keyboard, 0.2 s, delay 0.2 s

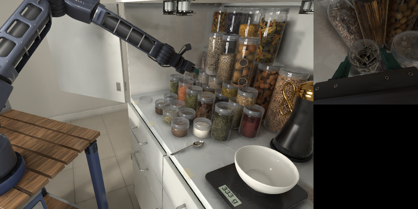R 205 309 978, 75 50 43, 49 0 -87, 71. Camera 453, 0 46 89, 100 0 0

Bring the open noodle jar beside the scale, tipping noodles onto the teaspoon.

> r6 x12
